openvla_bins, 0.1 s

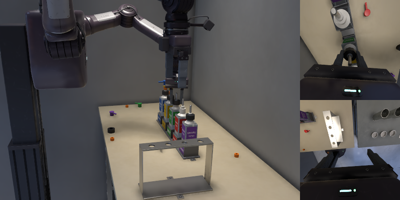R 70 -61 826, -1 95 30, 22 29 -93, 110. L 131 6 1484, -1 96 29, -99 -3 9, 37. Base. Camera 634, 1 -96 -29

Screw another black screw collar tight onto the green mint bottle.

128 128 128 128 128 128 255 128 128 127 129 147 134 63 128 128 128
